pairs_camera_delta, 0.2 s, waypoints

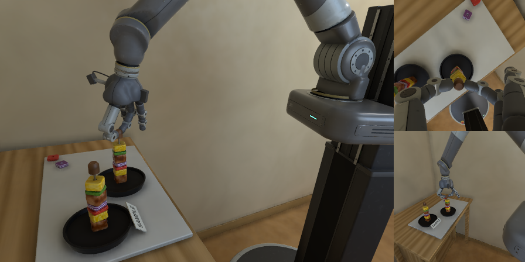R -223 9 701, -25 87 43, 23 -38 90, 21, tips 0 -24 158, 30 107 171, 0 20 160, -30 99 175. Base. Camera 443, 7 -93 -35

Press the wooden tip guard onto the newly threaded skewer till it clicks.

position x=+20 y=-32 z=+5 rotation rx=+0.0 ry=-0.3 rz=+0.3 grip=+21 thumb thumb_x=+0 thumb_y=-9 thumb_z=+0 index index_x=+0 index_y=+16 index_z=-12 middle middle_x=+0 middle_y=+12 middle_z=-1 ring ring_x=+0 ring_y=+21 ring_z=-14 | base forward=+0 left=+0 turn_left=+0.0
